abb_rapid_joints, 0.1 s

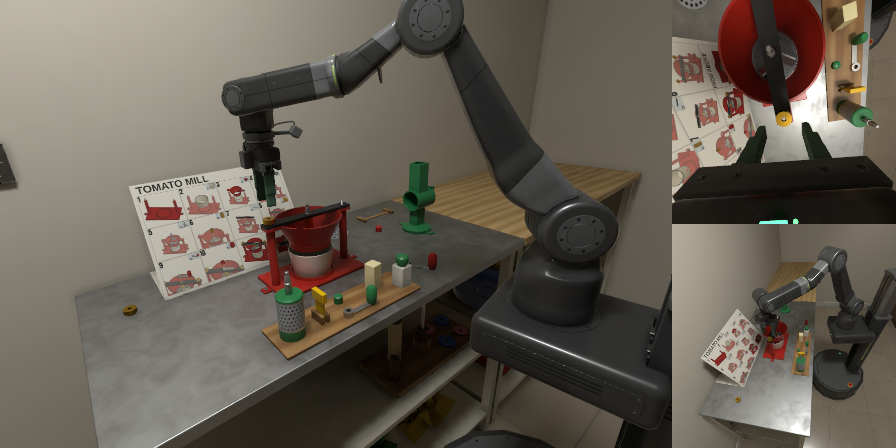R joints -32 44 54 0 81 136, 616 270 240, 0 0 -100, -97 25 0, 50. Torso joints 483. Base. Camera -53 730 475, 65 -67 -36, -73 -68 -4
MoveAbsJ [-31.9,44.1,54.2,0.0,81.5,136.3], vmax, fine, tool0;
g_MoveTo 49.8;
Set_torso [482.7];
Set_base [0.0,0.0,0.0];

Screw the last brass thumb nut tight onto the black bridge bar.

MoveAbsJ [-31.9,44.3,54.1,0.0,81.5,136.3], vmax, fine, tool0;
Set_base [2.2,11.3,0.0];
